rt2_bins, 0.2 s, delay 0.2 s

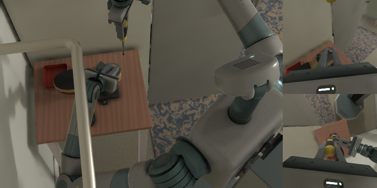R 592 -32 405, 1 0 -100, -46 89 -1, 31. L 590 28 218, 34 -72 -60, -90 -44 1, 18. Base. Camera -95 530 1586, 34 -33 -88, -68 -73 1

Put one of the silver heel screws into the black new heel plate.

0 129 128 129 128 128 128 255 128 128 127 128 127 129 219 128 128 128
